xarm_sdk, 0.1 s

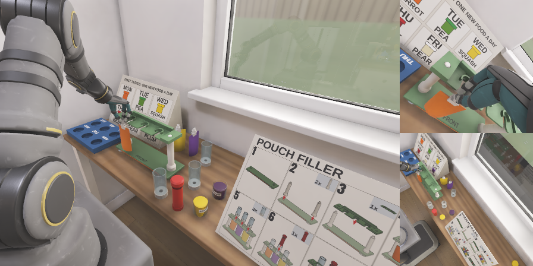R 435 379 176, 2 1 -100, 100 -9 2, 2, tips 13 31 105, 18 45 106, 4 46 105. Base. Camera 59 -275 532, 70 51 -51, 61 -79 4
arm.set_servo_cartesian([435.2, 378.6, 175.9, 179.0, -0.7, 84.7])
arm.set_gripper_position(20)
arm.move_thumb(12.7, 31.2, 104.8)
arm.move_index(18.1, 45.0, 105.7)
arm.move_middle(3.9, 46.3, 105.4)
base.move(0.0, 0.0, 0.0)

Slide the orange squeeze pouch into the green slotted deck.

arm.set_servo_cartesian([443.0, 378.6, 176.2, 178.9, -0.8, 83.9])
arm.set_gripper_position(0)
arm.move_thumb(14.3, 38.3, 102.8)
arm.move_index(17.8, 40.6, 104.4)
arm.move_middle(4.0, 44.0, 104.4)
